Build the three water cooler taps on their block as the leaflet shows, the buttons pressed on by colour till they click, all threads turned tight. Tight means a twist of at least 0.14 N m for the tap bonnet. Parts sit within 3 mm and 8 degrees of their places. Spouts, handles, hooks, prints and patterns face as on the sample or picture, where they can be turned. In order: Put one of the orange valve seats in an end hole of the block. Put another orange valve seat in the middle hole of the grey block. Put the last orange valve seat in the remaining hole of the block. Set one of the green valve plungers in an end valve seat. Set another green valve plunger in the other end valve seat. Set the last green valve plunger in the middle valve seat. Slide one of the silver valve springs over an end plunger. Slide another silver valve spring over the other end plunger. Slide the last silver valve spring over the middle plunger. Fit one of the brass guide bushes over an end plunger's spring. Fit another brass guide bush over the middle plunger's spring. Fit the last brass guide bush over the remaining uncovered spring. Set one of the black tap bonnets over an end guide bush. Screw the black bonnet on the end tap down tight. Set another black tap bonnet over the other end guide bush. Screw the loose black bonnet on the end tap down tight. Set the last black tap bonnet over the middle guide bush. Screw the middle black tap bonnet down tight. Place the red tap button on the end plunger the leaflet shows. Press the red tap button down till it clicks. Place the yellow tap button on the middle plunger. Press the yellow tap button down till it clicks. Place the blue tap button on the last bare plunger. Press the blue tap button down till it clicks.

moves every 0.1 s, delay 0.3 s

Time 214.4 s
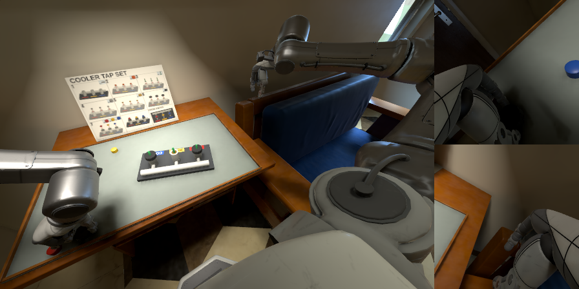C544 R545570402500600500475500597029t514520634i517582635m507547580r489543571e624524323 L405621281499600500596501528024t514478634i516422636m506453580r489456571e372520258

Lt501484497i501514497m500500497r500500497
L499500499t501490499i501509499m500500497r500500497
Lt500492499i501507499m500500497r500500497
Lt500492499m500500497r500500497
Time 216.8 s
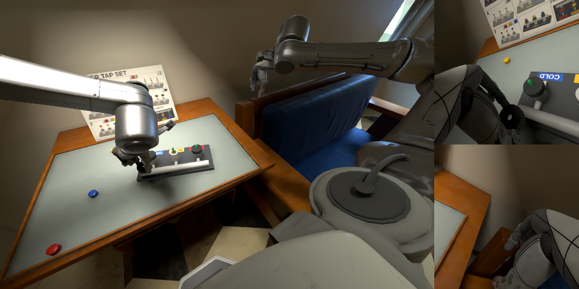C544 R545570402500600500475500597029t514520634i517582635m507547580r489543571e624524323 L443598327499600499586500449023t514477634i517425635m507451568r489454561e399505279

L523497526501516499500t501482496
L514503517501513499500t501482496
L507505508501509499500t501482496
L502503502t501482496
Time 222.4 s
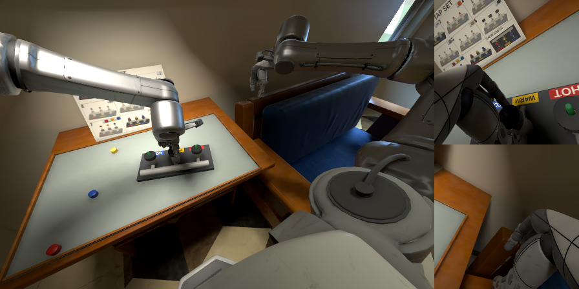C544 R545571402500600500475500597029t514520634i517582635m507547580r489543571e624524323 L461605348499600500552500415022t514477634i517425635m507453571r489456563e412509289

L498499499501493499500t500501500i500500499
L499499499500469499500t500501500i500499500
L500499499500455500500t499504500i500496500
L500499499500450500500e543501522
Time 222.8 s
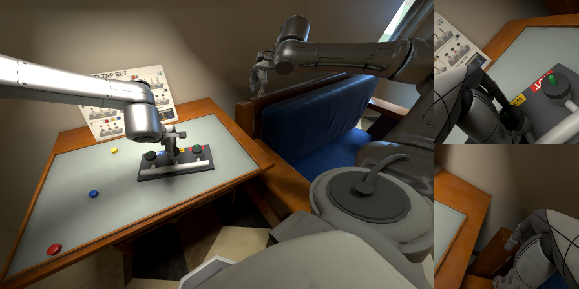C544 R545571402500600500475500597029t514520634i517582635m507547580r489543571e624524323 L461605348500600500513500401025t514479634i517423635m507453573r489457565e400510283

L500499499500449500500t500502500i500497500m500500501r500500501
L499499498500450501500t500499500i500498500m500500504r500500503
L499500498500450501500m500500505r500500504
L499500498499449501500m500500505r500500504
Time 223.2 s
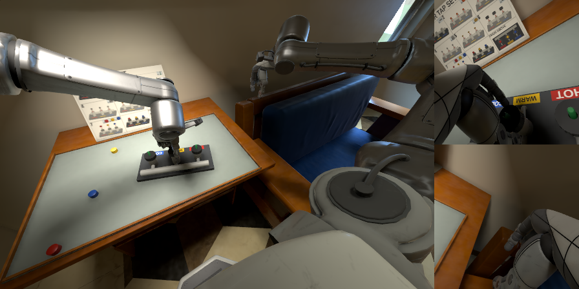C544 R545571402500600500475500597029t514520634i517582635m507547580r489543571e624524323 L460605348501600500570500429030t513483634i517420635m507453573r489457565e412509289

L500500498499450500500t500499500r500500503
L500499498500450500500
L500499498500451500500t501496500i500503500
L500500498500451500500t501495500i500504500e514524510
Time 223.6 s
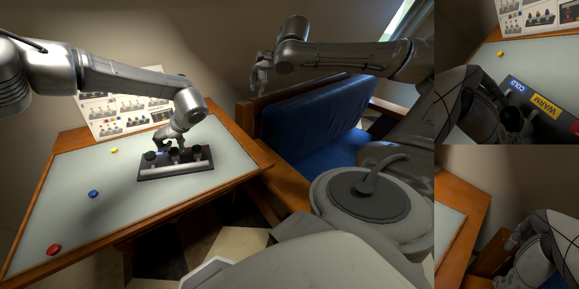C544 R545570402500600500475500597029t514520634i517582635m507547580r489543571e624524323 L460605348500600500600500496030t513481634i517418635m507453579r489457570e426515297

L500500498499462500500t501495500i500504500e512515506
L500499498500482500500t500500499i499504500
L499499498500507500500t500501500i500504500
L499499499500531500500t500496499i500503499
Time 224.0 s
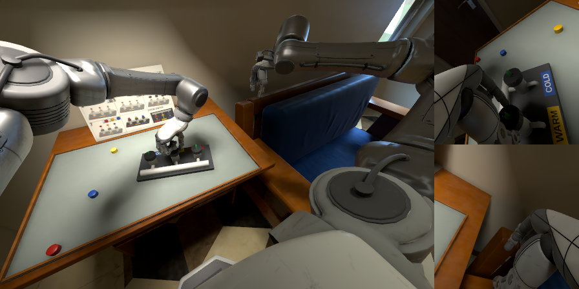C544 R545570402500600500475500597029t514520634i517582635m507547580r489543571e624524323 L460605347500600500577500564025t514478634i517421635m507453580r489457571e431525301

L499499499500545500500t501488498i501508498m500500498r500500498
L500499499501549500500t502482497i502513497m500500496r500500497
L499499499501549500500t502481496i502515497r500500497
L499499499500549500500t501482496m500500497r500500497
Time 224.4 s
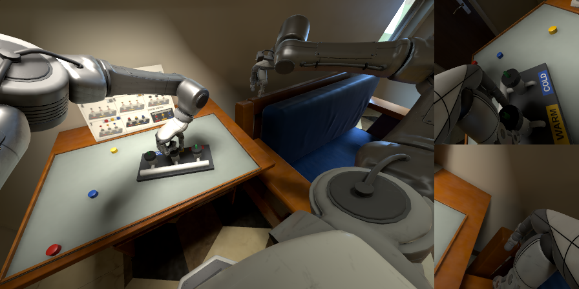C544 R545570402500600500475500597029t514520634i517582635m507547580r489543571e624524323 L460605348500600500589500546024t514478634i516423635m507453580r489457571e433523301

L499499499500549500500t501482496m500500497r500500497
L499499499500549500500t501482496m500500497r500500497
L499499499500549500500t501482496m500500497r500499497
L499499499500549499500t501482496m500500497r500499497
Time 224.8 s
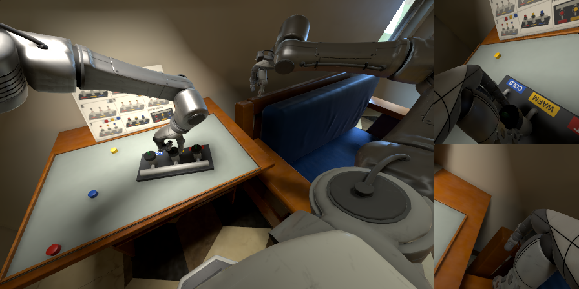C544 R545570402500600500475500597029t514520634i517582635m507547580r489543571e624524323 L460605348500600500596500473022t514476634i517424635m507453575r489457567e427513296

L498499499501549499500t501491499i501507499m500500499r500500499
L498499499501549499500t500501500i500501500m500500502r500501502
L499499499500537499500i500499500
L498499499500517499500
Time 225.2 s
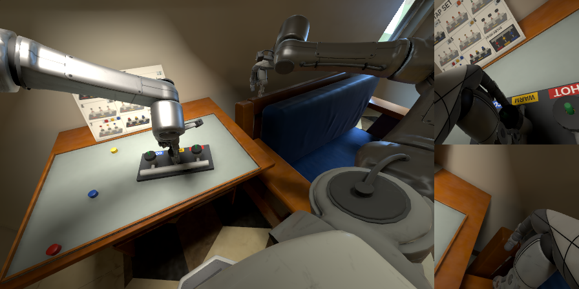C544 R545570402500600500475500597029t514520634i517582635m507547580r489543571e624524323 L461605348499600499552500414022t514477634i517425635m507452571r489456563e413508289

L499499500500493499500t500500499i500499500
L500499500500469499500t500501500i500499500
L500499499500455500500t500502500i500497500e538498520
L500500498500450500500t500502500
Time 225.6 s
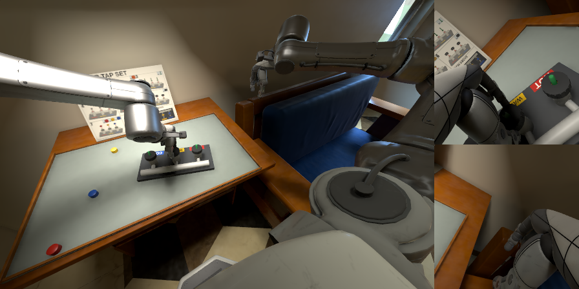C544 R545570402500600500475500597029t514520634i517582635m507547580r489543571e624524323 L461605348500600500513500401025t514479634i517423635m507453574r489457566e401509283

L499499499500449501500
L499499498500450501500i500498500m500500502r500500502
L499500498500450501500t500499500m500500504r500500504
L500500498500450501500m499500505r500500504
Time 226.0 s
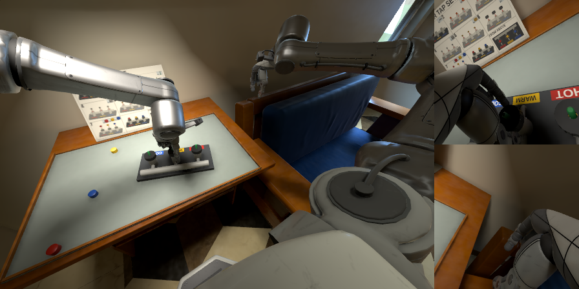C544 R545570402500600500475500597029t514520634i517582635m507547580r489543571e624524323 L460605348501600500570499429028t513481634i517420635m507452574r489457566e413508289

L500500498500450500500r500500503
L500499498500450500500
L500500498500451500500t500497500i499503500m500500502r500500502
L500500498500451500500t501496500i500504500
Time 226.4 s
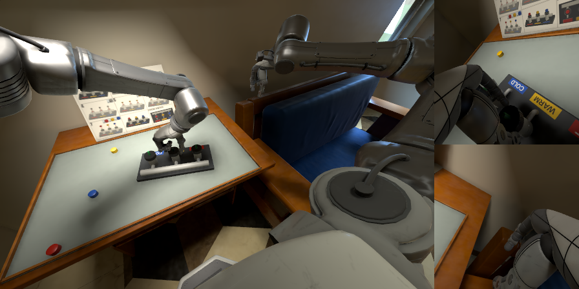C544 R545570402500600500475500597029t514520634i517582635m507547580r489543571e624524323 L460605348500600500600500496029t513481634i517419635m507453578r489457569e426515297

L499500498499462500500t501496500i500505500
L499500498499482500500t501496500i500505500
Lt500501500i500505500
Lt500497500i500503500
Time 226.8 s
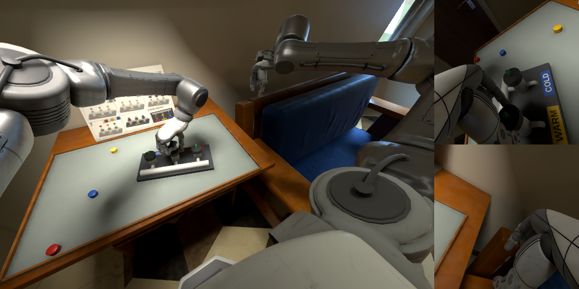C544 R545570402500600500475500597029t514520634i517582635m507547580r489543571e624524323 L460605348500600500577500564025t514478634i517421635m507453580r489457572e431526301

Lt501490498i501509498m500500497r500499497
L500499499500511500500t501483497i501514496r500500497
L500499499501531500500t501482496i501516496m500500496r500500497e502482496
L499499499501545500500t501482496i502517496m500500497r500500497
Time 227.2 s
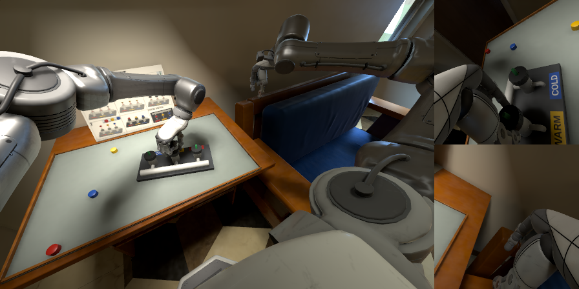C544 R545570402500600500475500597029t514520634i517582635m507547580r489543571e624524323 L460605348500600500571500570024t514478634i517423636m507453580r489457572e431529302

L499499498500549500500t501482496m500500497r500500497
L499499499500549500500t501482496m500500497r500500497
L499499499500549500500t501482496m500500497r500500497
L499499499500549500500t501482496m500500497r500499497
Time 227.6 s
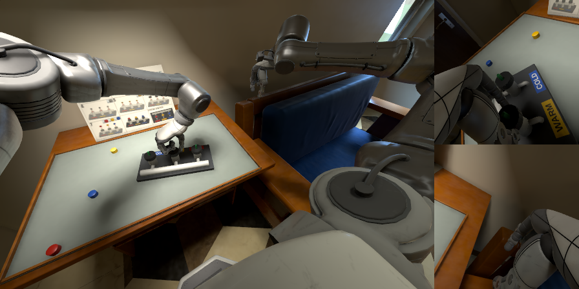C544 R545570402500600500475500597029t514520634i517582635m507547580r489543571e624524323 L460605348500600500596500528022t514476634i516425635m507453576r489456567e431522300

L499499499501549500500t501482496m500500497r500499497
L499499499501549499500t501482496m500500497r500499497e470486483
L499499499500549499500t501482496m500500497r500499498
L499499499500549500500t501491498i501508498m500500499r500499500
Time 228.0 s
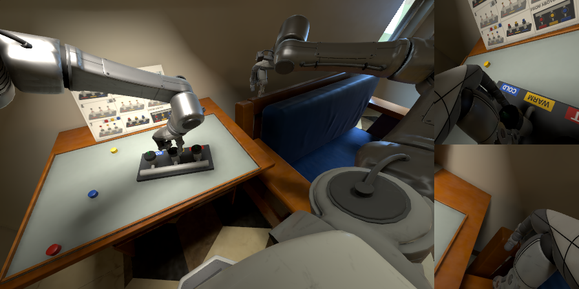C544 R545570402500600500475500597029t514520634i517582635m507547580r489543571e624524323 L460605348500600500589500455022t514477634i517425635m507453572r489456563e423513295

L499500499500549499500t500501500i500501500m500500502r500501502
L499499499501537499500i500499500
L498499499501518499500r500501501
L499499499500493499500t500501500i500499500
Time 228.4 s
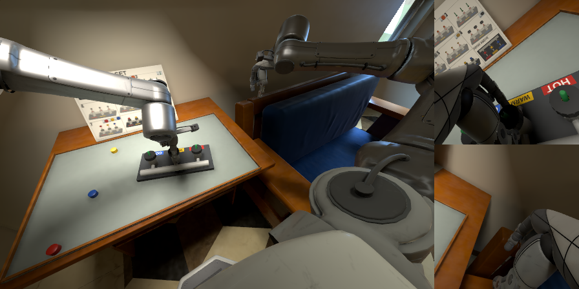C544 R545570402500600500475500597029t514520634i517582635m507547580r489543571e624524323 L461605348499600499535500406022t514477634i517424635m507453569r489455562e409508287

L500499499500469499500i500499500e525497514
L500499499500455500500t499503500i500497500
L500499499500450500500
L499499499500450500500i500497500m500500502r500500502
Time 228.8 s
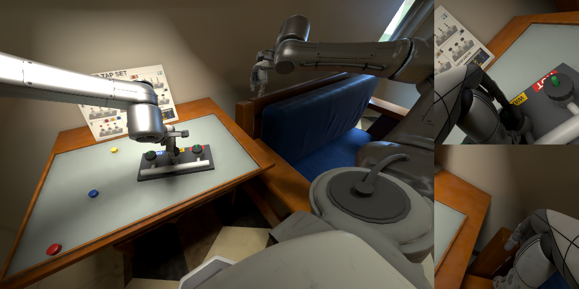C544 R545570402500600500475500597029t514520634i517582635m507547580r489543571e624524323 L461605348500600500523500403025t514479634i517423635m507453571r489456563e402509283

L499499498500450501500t500499500i500498500m500501505r500500505
L499500498500450501500t500499500m500500506r500501506
L500500498500450501500m500500506r500500505
L500499498500450501500i500499500r500500503e526521514
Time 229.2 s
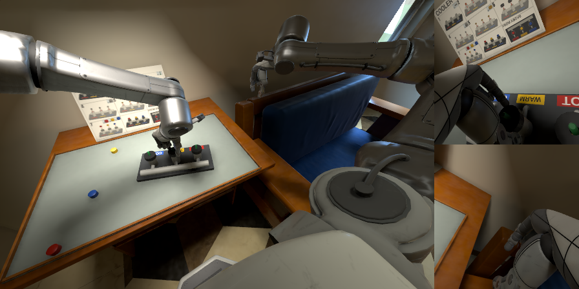C544 R545571402500600500475500597029t514520634i517582635m507547580r489543571e624524323 L460605348501600500582499443029t513482634i517419635m507453572r489456564e416510291

L500499498500450500500r500500502
L500500498500451500500t501496500i500504500m500500501
L499500498499451500500t501495500
L499500498499462500500t501495500i500505500
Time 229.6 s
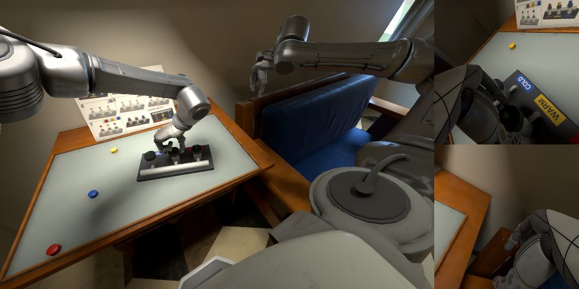C544 R545571402500600500475500597029t514520634i517582635m507547580r489543571e624524323 L460605348500600501599500515029t513481634i517418635m507453579r489456570e428517298

L500500499500482500500t500501500i500505500
L499499499501507500500t500501500i500505500
L499499498500531500500t500497499i500503499
L500499499500545500500t501489498i501509498m500500498r500500498
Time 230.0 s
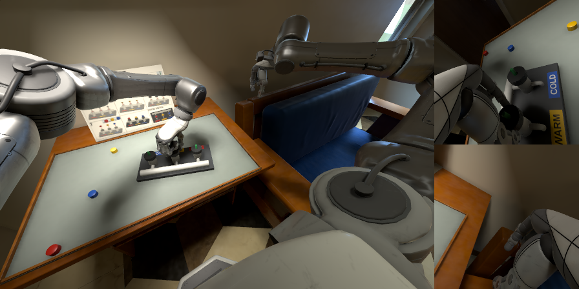C544 R545570402500600500475500597029t514520634i517582635m507547580r489543571e624524323 L460605347500600499572501570024t514478634i517422636m507453580r489457571e432528302

L500499499500549500500t502482496i502514496m500500496r500500497
L499499499500549500500t501482496i502516496r500500497
L499499499500550499500t501482497m500500497r500500497
L499498499501550499500t501483497m500500497r500500497e479478486
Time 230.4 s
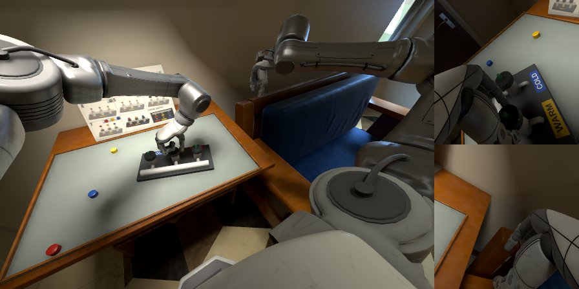C544 R545570402500600500475500597029t514520634i517582635m507547580r489543571e624524323 L460606348500600500596501529022t514477634i517424635m507453579r489457570e431523300

L499498499501549500500t501482496m500500497r500500497
L499498499500548500500t501482496m500500497r500499497
L499499499500548499500t501482496m500500497r500499497
L499499499500549499500t501491499i501508499m500500499r500500499
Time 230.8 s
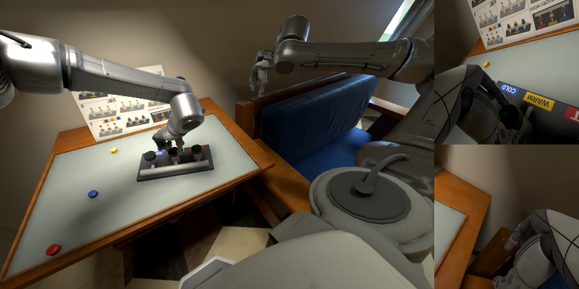C544 R545570402500600500475500597029t514520634i517582635m507547580r489543571e624524323 L460606348500600500589500455022t514477634i517425635m507453574r489457566e423513295

L499499499500549499500t500501500i500501500m500500502r500501502
L499499499501537499500i500499500e469504484
L498499499501517499500t500501500
L499499499500493499500
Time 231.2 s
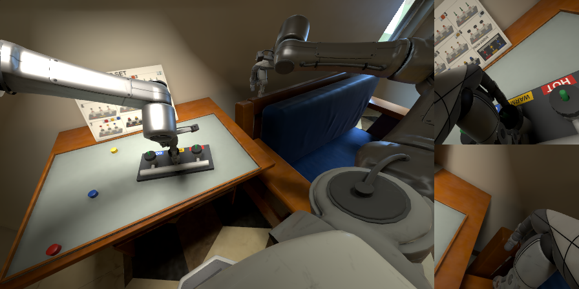C544 R545570402500600500475500597029t514520634i517582635m507547580r489543571e624524323 L461606348499600499535500406022t514477634i517425635m507453571r489456563e408509287

L500499499500469499500t500501500i500499500
L500499499500455499500t499503500i500497500
L500499499500450500500i500497500
L499499499500450501500i500497500e541506521
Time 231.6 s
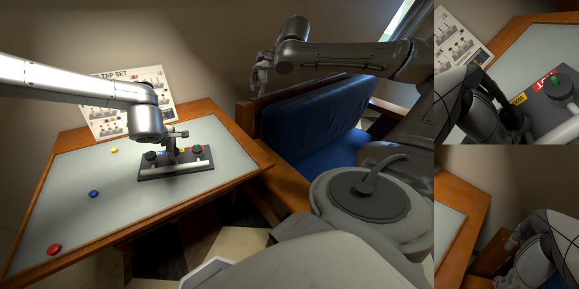C544 R545570402500600500475500597029t514520634i517582635m507547580r489543571e624524323 L461606348500600500523500403025t514479634i517423635m507453574r489457566e402509283

L499499498500450501500t500499500m500500503r500500503
L499499498500450501500i499498500m500500505r500500504
L500500498500450501500m500500505r500500504
L500500498500451500500r500500503
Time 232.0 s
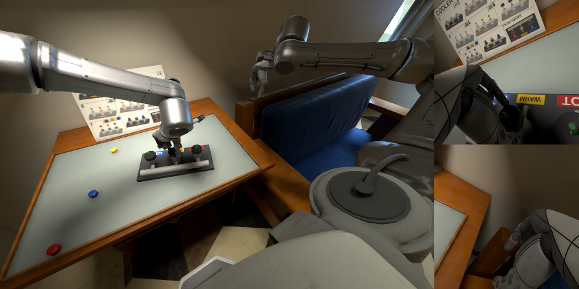C544 R545571402500600500475500597029t514520634i517582635m507547580r489543571e624524323 L460605348501600500582500443029t513482634i517420635m507453574r489457566e417510292

L500500498499450500500
L500500498499450500500t500496500i500503500m500500501
L500500498500451500500t501495500i500505500
L499499498500463500500t501495500e508517506
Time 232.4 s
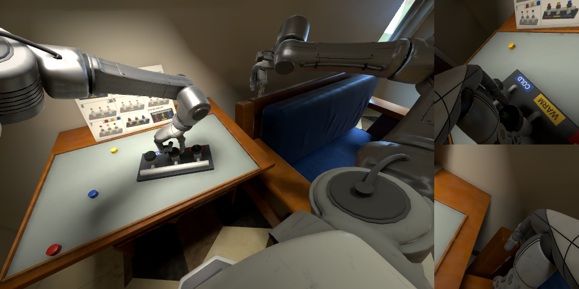C544 R545571402500600500475500597029t514520634i517582635m507547580r489543571e624524323 L460605348500600501599500515029t513481634i516418635m507453579r489457570e428518298

L499499498500483500500t500499500i500505500
L499499498500507500500i500501500e507492499
L499500499500531500500t501493499i501506499m500500499r500500499
L500499499500545500500t501485497i501512497m500500497r500500497
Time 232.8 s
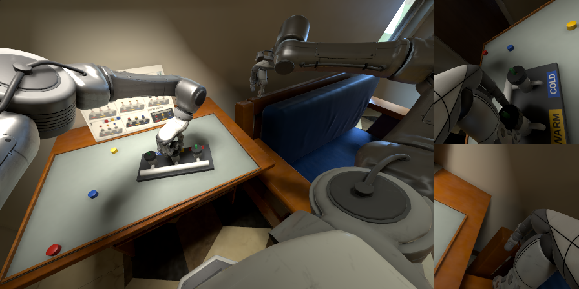C544 R545571402500600500475500597029t514520634i517582635m507547580r489543571e624524323 L461606347500600500572500570024t514478634i516422635m507453580r489457571e432528302

L499498498500549500500t502481496i502516496m500500496
L499499499501549500500t501482496r500500497
L499499499501549500500t501481496i502516497m500500497r500500497e480484490
L499498499500549500500t502481496m500500497r500500497
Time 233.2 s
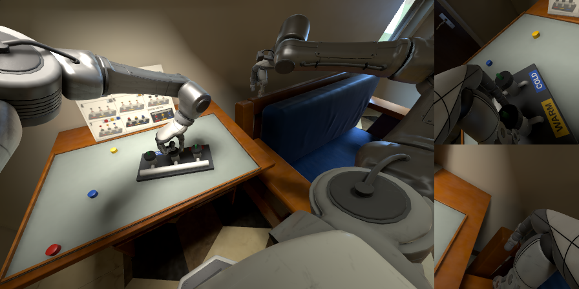C544 R545570402500600500475500597029t514520634i517582635m507547580r489543571e624524323 L460606348500600500596500528022t514477634i516424635m507453578r489457569e432520300

L499499499500550500500t502482496m500500497r500500497
L499499499500550499500t502482496i502515496m500500497r500499497
L499499499500549499500t502481496m500500497r500499497e464491482
L499499499501549499500t501491498i501508498m500500499r500500499
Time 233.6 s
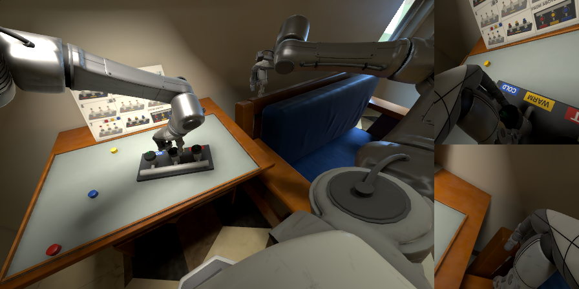C544 R545570402500600500475500597029t514520634i517582635m507547580r489543571e624524323 L460606348500600500590500456022t514477634i516425635m507453574r489457565e424512295

L499499499501550499500t500499500i500500501m500500502r500501502
L499499499501538500500t500501500i500499500
L498499499501518500500
L499499499500505499500t500501500i500499500
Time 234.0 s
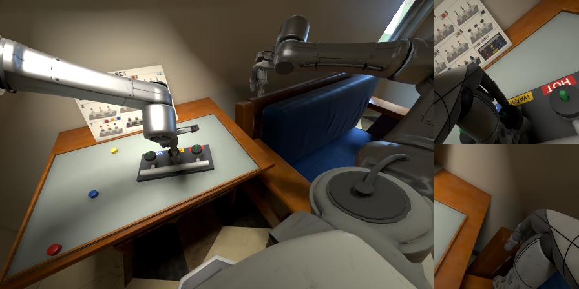C544 R545571402500600500475500597029t514520634i517582635m507547580r489543571e624524323 L461606348500600500536500407022t514477634i517425635m507453571r489456563e409508287

Li500499500
Lt499504500i500495500
Lm500500503r500500503
Lt500502500m500500505r500500505
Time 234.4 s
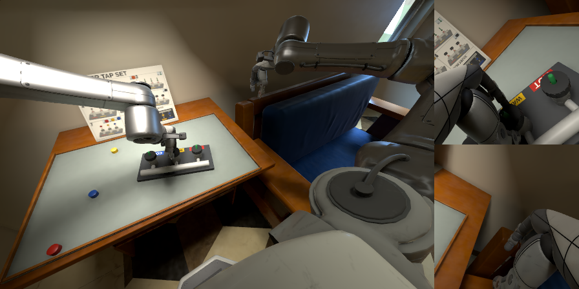C544 R545571402500600500475500597029t514520634i517582635m507547580r489543571e624524323 L461606348500600500511500401025t514479634i516423636m507453573r489457565e401509283

L500499499500496500500t500499500m500500505r500500505
L500499499500479500500m500500504
L500499499500461500500r500500502e534497518
L500499498500453500500
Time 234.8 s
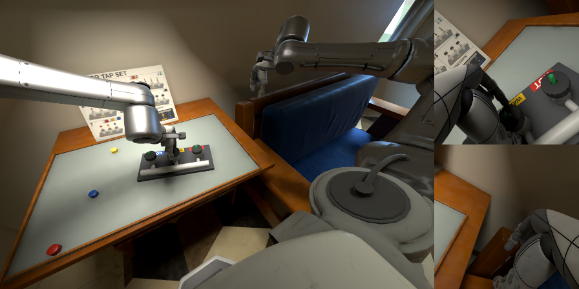C544 R545571402500600500475500597029t514520634i517582635m507547580r489543571e624524323 L461606348500600500512500401031t513482634i516418636m507453577r489457569e401509283

L500499498500451501500
L499499498500450501500
L499500498500450501500
L500500498500450501500
